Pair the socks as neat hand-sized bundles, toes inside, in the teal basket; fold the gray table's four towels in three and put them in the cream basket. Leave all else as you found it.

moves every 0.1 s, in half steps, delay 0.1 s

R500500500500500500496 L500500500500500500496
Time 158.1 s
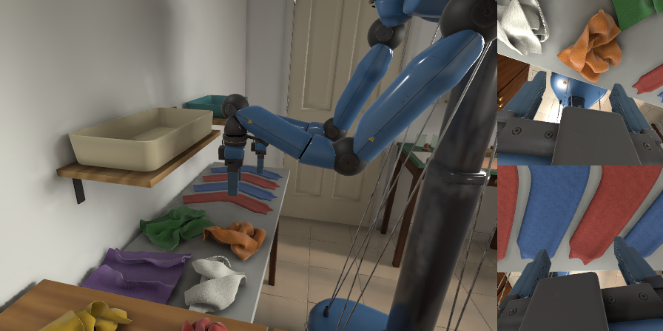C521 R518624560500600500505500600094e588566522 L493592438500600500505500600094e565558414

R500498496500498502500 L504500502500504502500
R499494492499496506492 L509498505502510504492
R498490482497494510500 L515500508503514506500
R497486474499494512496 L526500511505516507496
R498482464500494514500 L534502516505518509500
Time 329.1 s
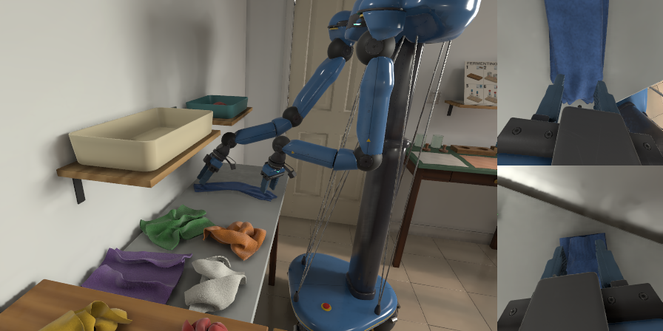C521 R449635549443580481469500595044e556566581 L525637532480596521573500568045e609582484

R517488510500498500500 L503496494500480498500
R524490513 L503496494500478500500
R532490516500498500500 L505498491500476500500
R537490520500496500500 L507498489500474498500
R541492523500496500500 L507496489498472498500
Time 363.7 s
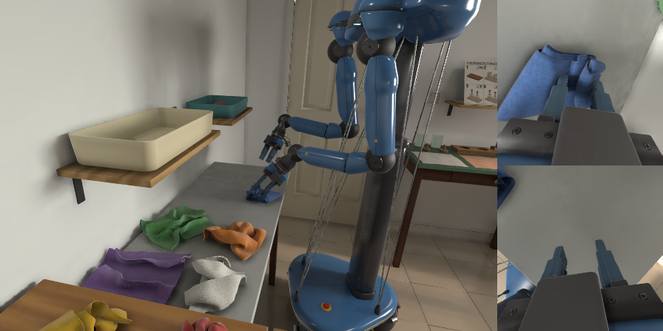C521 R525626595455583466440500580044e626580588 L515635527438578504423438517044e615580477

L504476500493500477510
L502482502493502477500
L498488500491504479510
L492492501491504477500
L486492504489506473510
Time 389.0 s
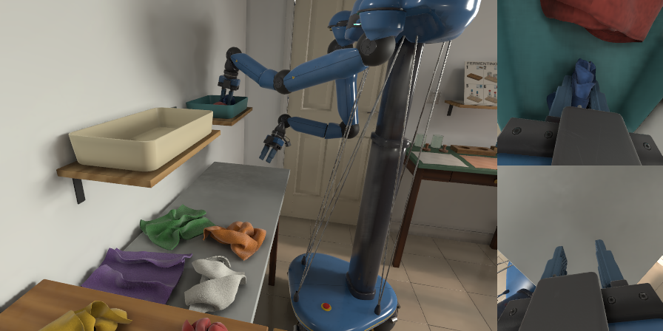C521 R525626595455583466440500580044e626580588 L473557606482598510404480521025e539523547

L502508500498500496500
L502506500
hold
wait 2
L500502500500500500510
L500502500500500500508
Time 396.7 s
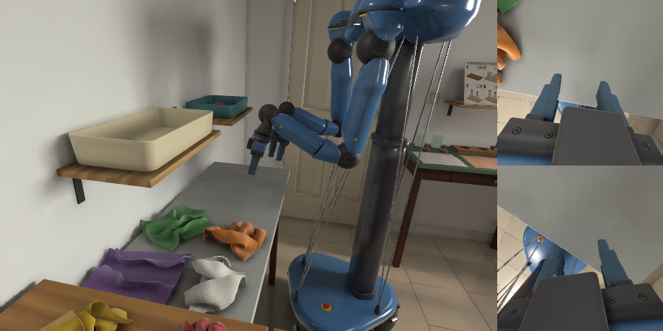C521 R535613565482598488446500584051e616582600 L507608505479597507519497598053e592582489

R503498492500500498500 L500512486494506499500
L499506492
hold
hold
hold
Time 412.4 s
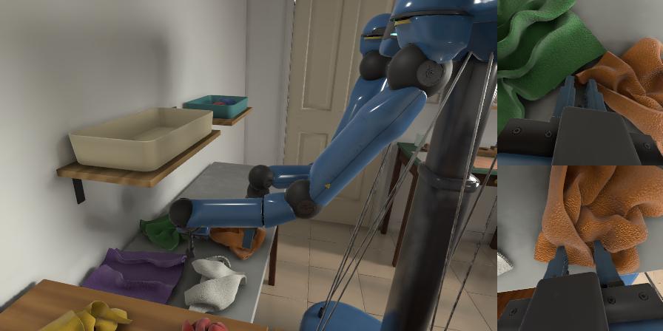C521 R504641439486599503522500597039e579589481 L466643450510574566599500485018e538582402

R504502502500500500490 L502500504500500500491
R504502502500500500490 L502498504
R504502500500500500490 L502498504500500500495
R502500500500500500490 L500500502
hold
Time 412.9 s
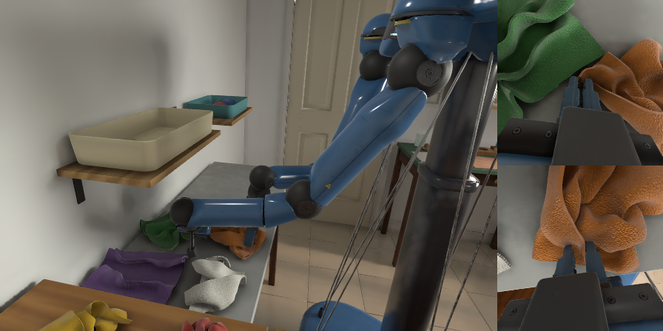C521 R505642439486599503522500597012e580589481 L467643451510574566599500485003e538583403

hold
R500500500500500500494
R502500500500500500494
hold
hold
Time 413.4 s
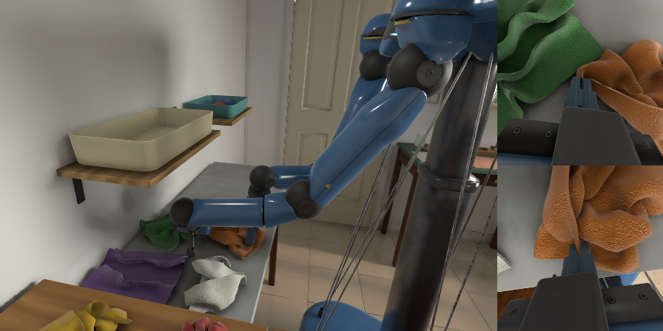C521 R505642439486599503522500597004e580589481 L466643451510574566599500485003e538583403

hold
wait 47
R502498502500496500500 L504496500498500500500
R505494505500490502500 L506492499498498500500
R507488509500486504500 L508488501496496500500
R512482513500484504500 L512482499496496500500
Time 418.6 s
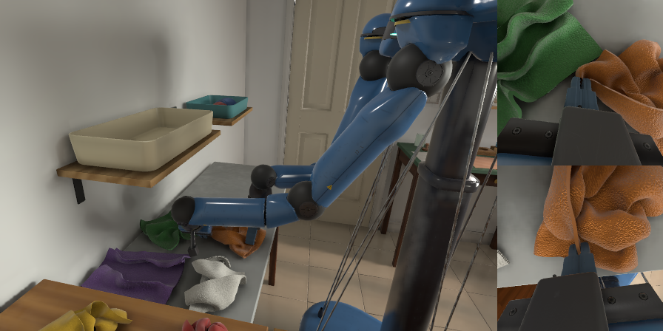C521 R506641440485599502516500599004e582590483 L467641451509576565599500487003e540584403

R514476514500482504500 L516478498496496500500
R514474516501480506500 L518474498496496500500
R515472520501480506500 L520474498494494501500
R517472522501480506500 L522472497494494501500
R519474522501478506500 L522472497494494501500
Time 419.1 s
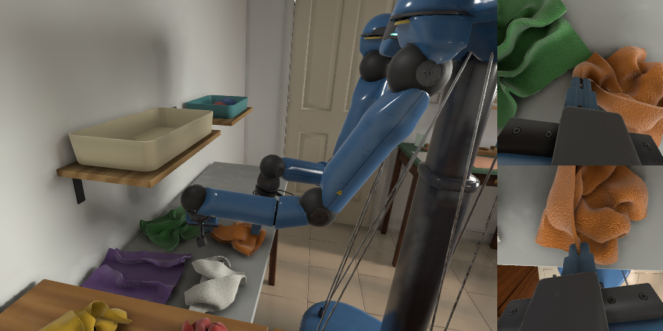C521 R510633445479598499497500600004e588593487 L472634450505579561600500492003e549588403

R519476524501478506500 L522474497494494501500
R517476526501478506500 L520478500494496501500
R515478526503478506500 L520480502494500503500
R516480530505478505500 L521478504495502507500
R516480534507478505500 L521478504495504509500
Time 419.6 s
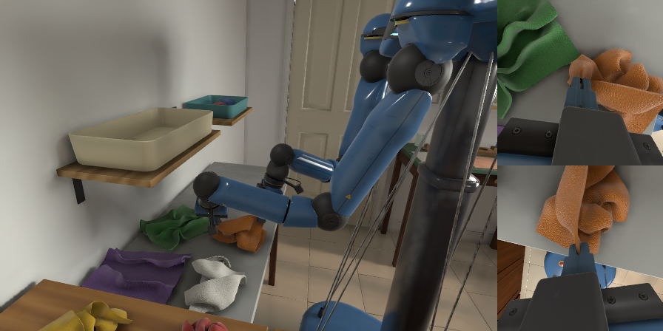C521 R515626454474596496474497596004e596595493 L479627450500583556600504493003e555591403

R519480538507476505500 L523478507495506509500
R519480542505474507500 L525478509493506509500
R520480546505474507500 L526478511493506511500
R520480548507474507500 L526478515493506511500
R522480550507474507500 L526478515493506511500
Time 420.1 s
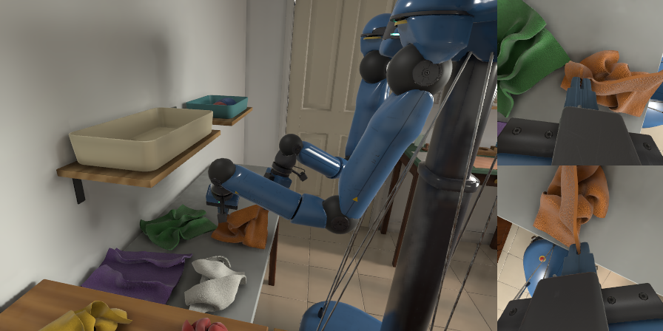C521 R520621465469595494453490588004e605597499 L485622453496586552599512488003e562593403

R520480552507476507500 L528480515493506511500
R520482550507476507500 L528482517493506511500
R520484550507476505500 L528482517493506509500
R518486550507476505500 L528484517495506509490
R516486548505478505500 L528486517495506511500
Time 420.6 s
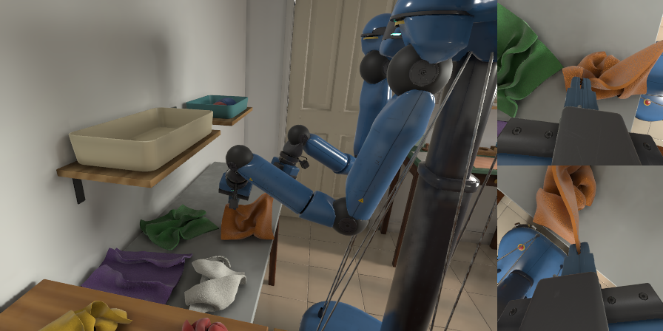C521 R526616480464593491433481572004e615597503 L494616458489588546596522481003e568595404

R514488547505480505500 L528488517493504509500
R514488547507482505500 L528488519493502509500
R514490551509482505500 L533490520493500509500
R514490553511482505500 L537490520493498509500
R517490554511482505500 L539490523491498509500
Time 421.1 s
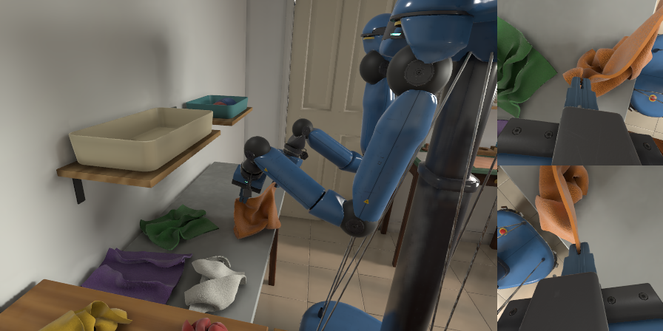C521 R530613494462592491423473557004e623596503 L503613463482590539594528479003e574596404

R517490556511482505500 L539490525491498509500
R515492557509482505500 L539490525493496509500
R515492555509484505500 L539492525493496509500
R512492551509484505500 L537492524493498509500
R511492545508486503500 L535492522493498507500
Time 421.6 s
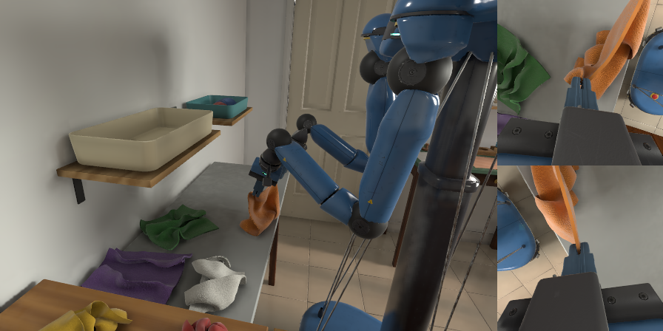C521 R534611508459591491416466543004e627596499 L512611469473591532592534480003e580597403

R511494539508488503500 L531494520495498507500
R508496533506490503500 L524496517497498504500
R505498524504494502500 L518498512496500502500
R504498514502496500500 L511498507498500502500
R503498508502498500500
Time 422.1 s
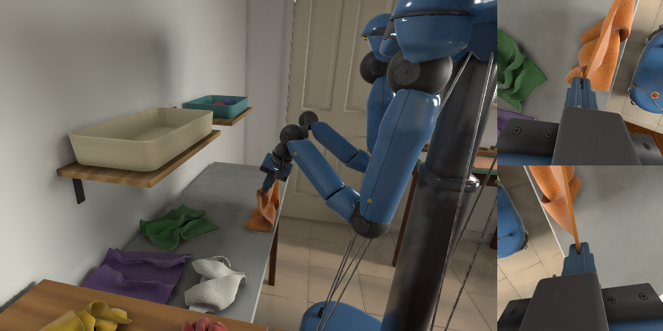C521 R536610515458590492414463534004e626596496 L518610474469591529591537479003e581597404

hold
R500500500 L500500500
hold
hold
hold
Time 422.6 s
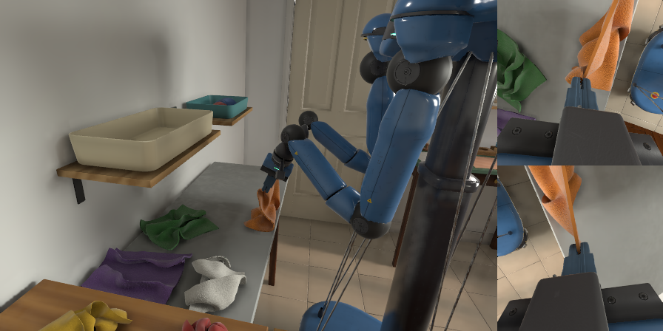C521 R536610516458590492414463534004e626596496 L518610474469591529591537480003e581597404

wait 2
R508500503500498498500 L512500501498500498500
R517502508500496496500 L525500503498500496500
R528506513502494496500 L537498506500500496500
R534508516502494496500 L545498509499500494500
R532510516501494494500 L545500509497500492500
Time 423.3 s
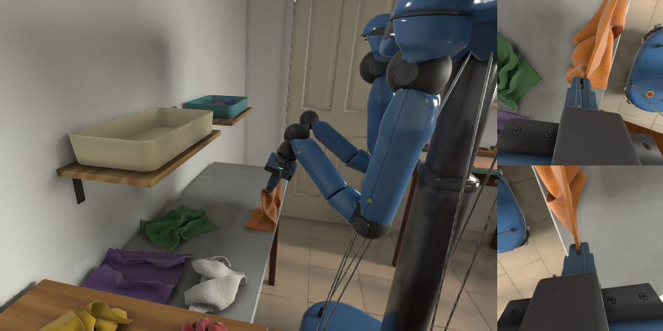C521 R540611518461592491412465531004e628595494 L525610475472592528592534479003e583597403

R528512517501494492500 L541502509497500492500
R526518519501494490500 L536512512499500492500
R522524519501494490500 L532522512499500490500
R522528519499494488500 L530532513497500488500
R522532519498496486500 L529540511497500488500
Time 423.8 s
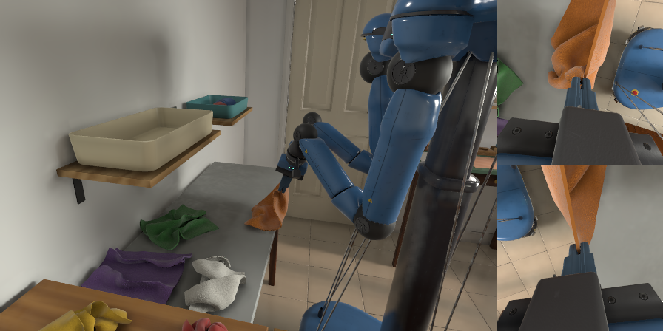C521 R548616523469594489407472526004e628595492 L535613478479594526594526479003e583597403

R518532518501496488500 L527542511497500490500
R516528514501496490500 L523540509497500490500
R511520511499496492500 L517532506499500492500
R507514509499498494500 L510522503
L506512499500502498500
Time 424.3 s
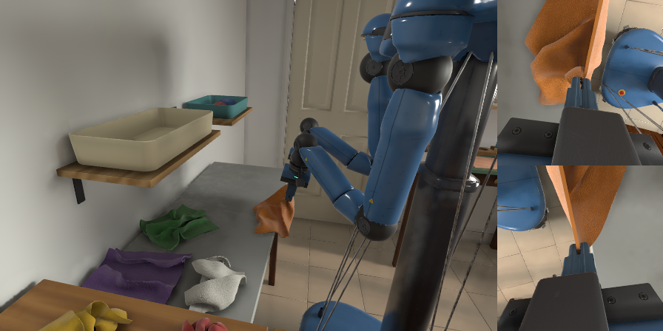C521 R552624526478597487404482522004e626595492 L541623481487596524596518479003e585597401

hold
L500500498498500498500
hold
hold
hold
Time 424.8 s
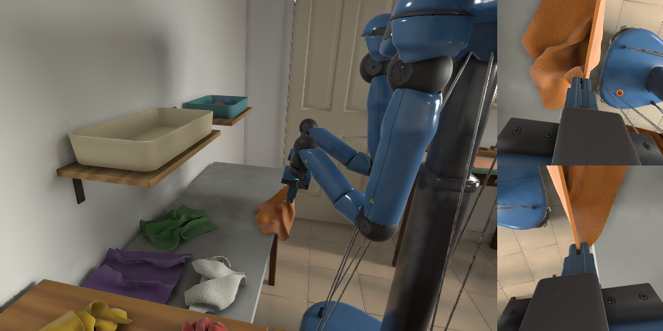C521 R552624527479597487404482522004e626595492 L542624481488596524596517478003e585597401

R500492500e498494500 L498494498e500494500
R500480500e498482500 L498482498e500482500
R500466502e500468500 L498468498e500468500
R500456502e498460500 L498458498e500460500
R500446500e496458502 L500448498e498458502
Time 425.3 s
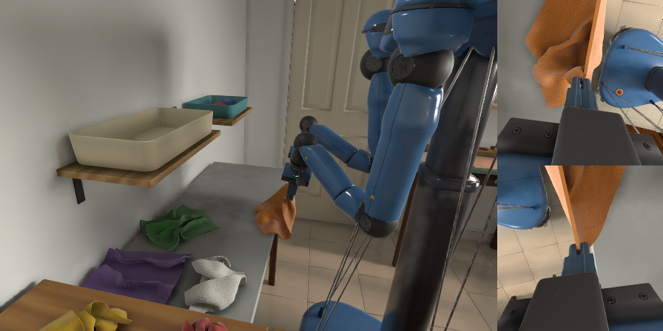C521 R552619527479597487404482522004e626589492 L542619481488596524596517478003e584591402

R500448500e496460502 L500450498e498458502
R500456502e498460502 L498458498e500460502
R500460502e498460500 L498462498e500460500
R498458500e498460500 L500460498e500460500
R498458500e498460500 L500460498e500460500
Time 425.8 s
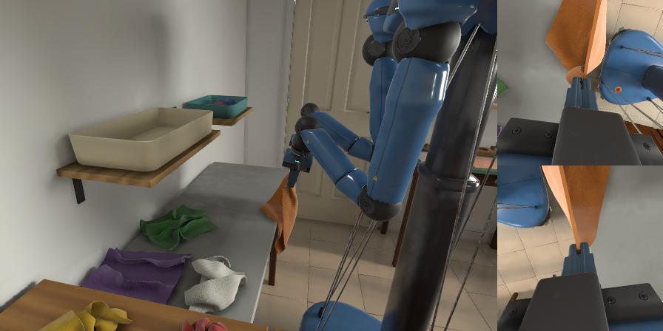C521 R552605527479597487404482522004e625578492 L542605481488596524596517478003e584579402

R500460500e500460500 L500462498e500460500
R500458500e500460500 L498460498e500460500
R500458500e498460500 L498460496e500460500
R500458502e498460500 L500460498e500460500
R500460502e500460500 L500462498e500460498
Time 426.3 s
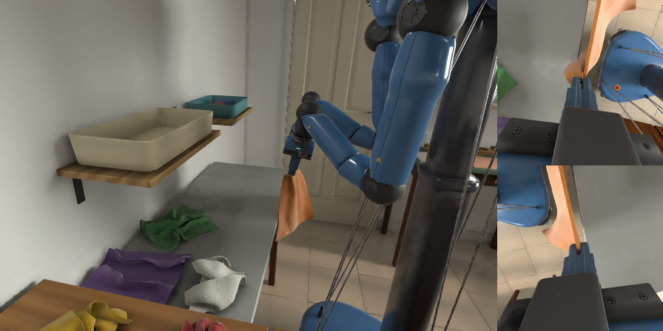C521 R552595527479597487404482522004e625567492 L542595481488596524596517478003e584568402

R500462500e500460500 L500466498e502460498
R500472500e504460498 L500474496e503462496
R500486500e502476498 Le502478496
L498498498
hold
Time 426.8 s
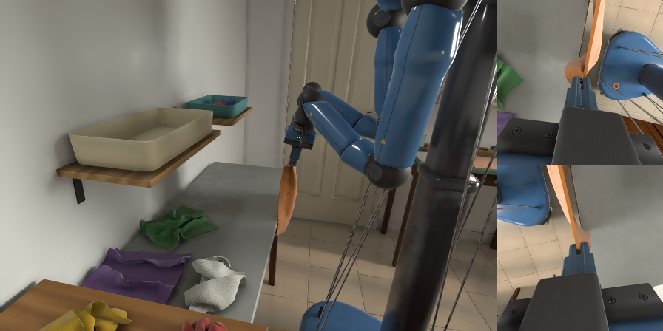C521 R552588527479597487404482522004e626559491 L542588481488596524596517478003e585561401

hold
hold
hold
hold
hold
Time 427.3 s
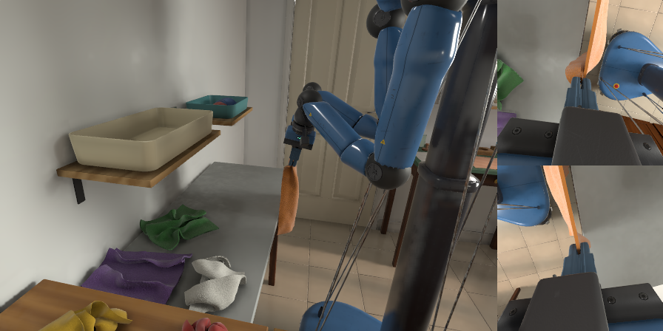C521 R552588527479597487404482522004e626559492 L542588481488596524596517478003e584561402

hold
hold
hold
hold
hold
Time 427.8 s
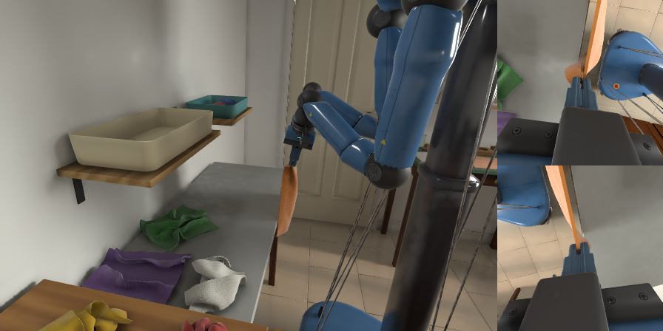C521 R552588527479597487404482522004e626559492 L542588481488596524596517478003e584561402

hold
hold
hold
hold
hold
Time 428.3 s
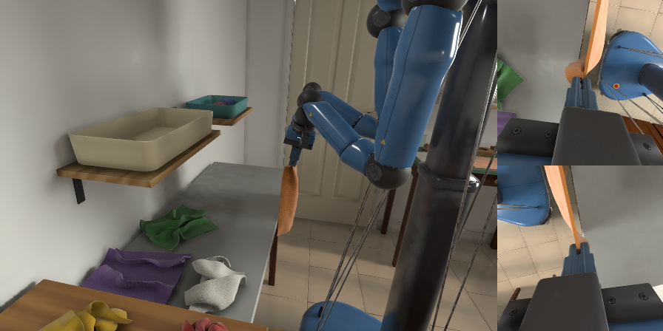C521 R552588527479597487404482522004e626559492 L542588481488596524596517478003e584561402

hold
R500500502
R500508502e498510500 L500510498e500510500
R500522500e498524502 L500524498e500524500
R500536500e500536500 L498538498e500536498
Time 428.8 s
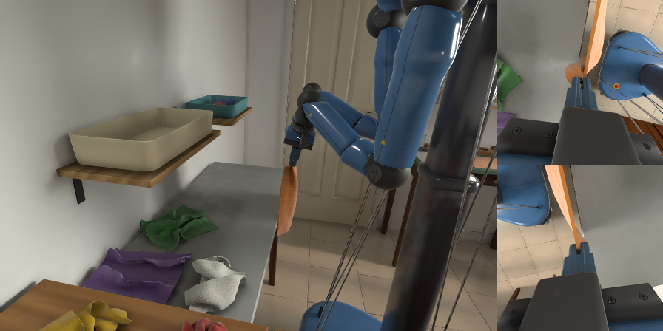C521 R552590527479597487404482522004e626562491 L542590481488596524596517478003e585563401

R500546500e502540500 L498548498e502540498
R500550500e502540498 L498552498e502542496
R498542502e500540500 L500546498e502540498
R500536502e498540500 L500538498e500540500
R500538500e500540500 L500538498e500540500
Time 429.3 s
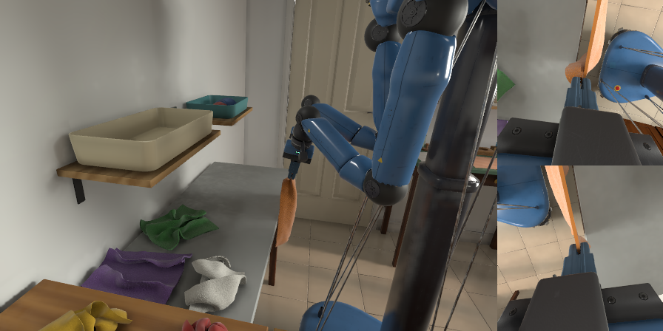C521 R552604527479597487404482522004e626573491 L542604481488596524596517478003e585575401

R500538500e498540500 L498538498e500540500
R500536500e498540500 L498538496e500540500
R500536500e498540500 L498540498e500540500
R500536500e498540500 L500540498e500540500
R500528502e496542502 L500530498e498540502
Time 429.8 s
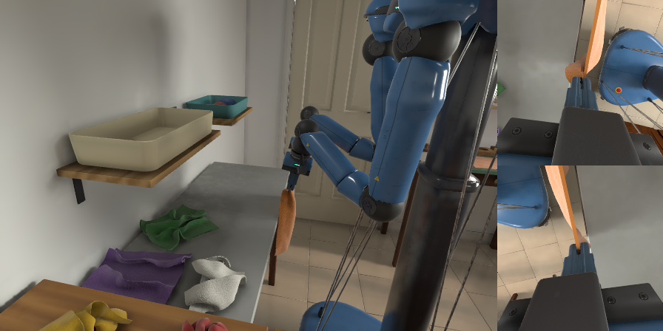C521 R552615527479597487404482522004e626584491 L542615481488596524596517478003e585586401

R500514502e494532503 L500516498e498530504
hold
hold
hold
hold
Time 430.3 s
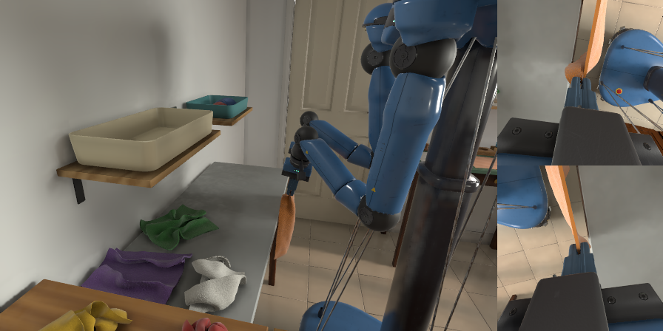C521 R552617527479597487404482522004e626588492 L542617481488596524596517478003e584589402

hold
hold
R494506501500500498500 L494508499
R488516501 L488516499498500498500
R482526504498500498500 L478528501
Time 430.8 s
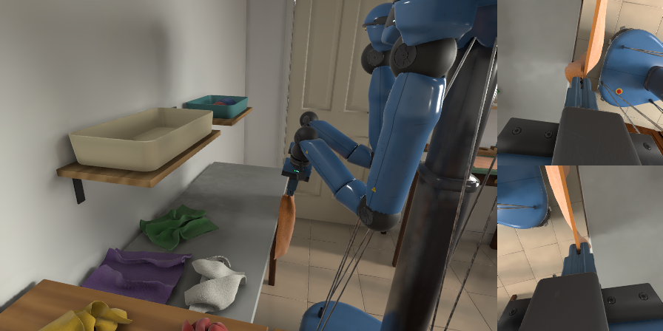C521 R551618527480597487404483522004e625588492 L541618481489596524596517478003e584589402

R475534507498500498500 L472536501498500498500
R469538508498500498500 L468540502498498496500
R465538508500500498500 L464540504496498497500
R465534508500500496500 L462536505
R463528511 L460530505498500498500
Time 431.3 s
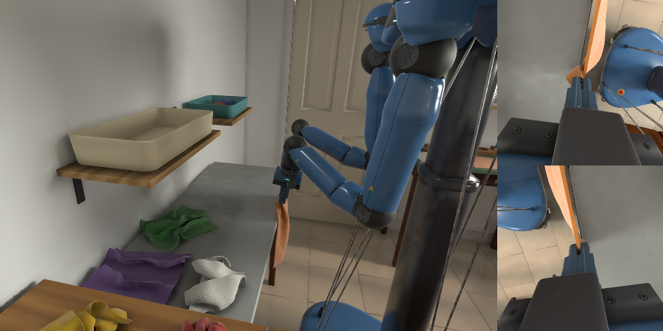C521 R543629529483597485403486522004e619589497 L532628483491597522597514478003e581589405

R459526511500500498500 L458528505
R455524511500500498500 L455526508498500496500
R453518512500500496500 L453522508
R451512512 L449516508498500498500
R449506512 L447508508
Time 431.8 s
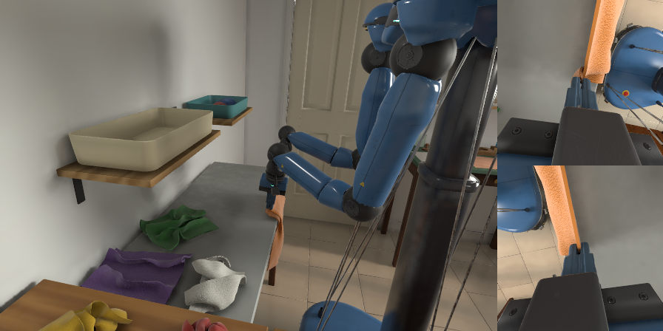C521 R532634531486598484403490522004e609590503 L522634485494598521597511478003e574587412

R447500514 L447502508
R447498514500502502500 L447500508500500502500
R447498512500500504500 L447500508500500504500
R447498512502500504500 L446500506
R447498512502500504500 L447500508
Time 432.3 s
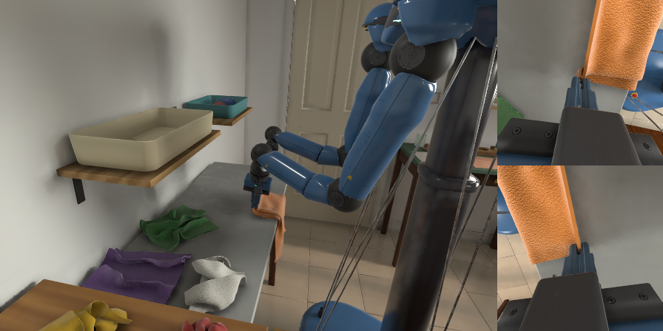C521 R518635534485597484403488522004e597588509 L508635488493597521597512478003e566584419

R449496512500500504500 L447500508500500504500
R451496512500502504500 L448498506501500506500
R449494512503502506500 L449496508501500506500
R447490512503500508500 L447492508499500506500
R447486512501500508500 L446490506499500508500
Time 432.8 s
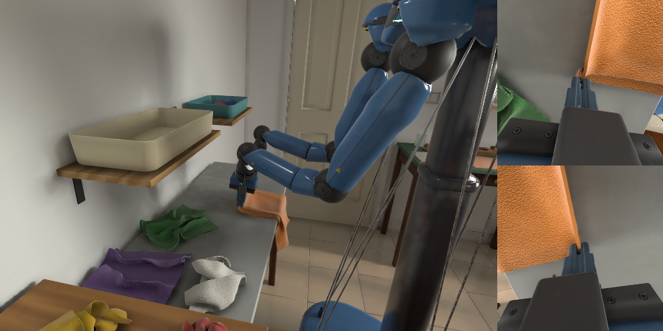C521 R504635537481597485404484522004e587586513 L494634492489597522596516478003e557580424

R449486512501500510500 L447488508501500510500
R453486512503500510500 L451488508501498508500
R459486511503500508500 L458488505501498508500
R471488508503500506500 L468490502501500506500
R480490504 L478492501500500504500
